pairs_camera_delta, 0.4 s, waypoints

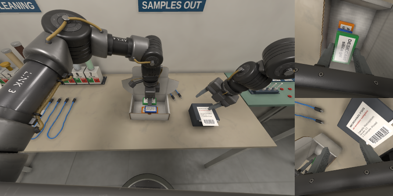R 273 16 546, -29 41 86, 66 74 -13, 70. L 13 11 623, 0 65 76, 3 -76 65, 44. Base. Head 2 49. Camera 592, 0 -65 -76

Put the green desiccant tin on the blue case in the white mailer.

R: position x=+0 y=+0 z=+0 | L: position x=-1 y=+28 z=+34 grip=-5 | base forward=+0 left=+0 turn_left=+0.0
